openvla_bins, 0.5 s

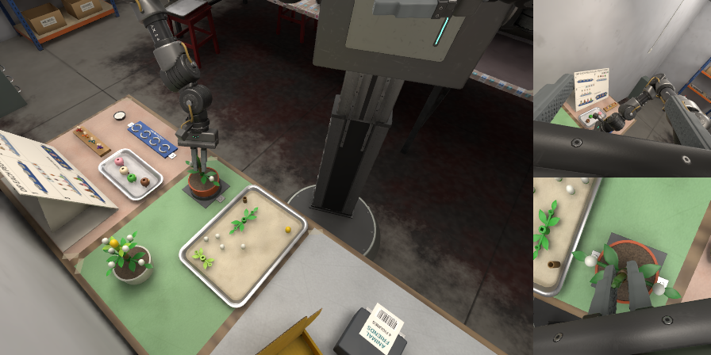R -206 -33 955, -5 89 46, -99 -9 6, 13. L 158 -278 422, -99 -7 14, 11 -93 36, 110. Camera 865, 0 -60 -80

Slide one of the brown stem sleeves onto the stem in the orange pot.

129 129 129 128 128 128 66 128 128 128 128 128 128 255
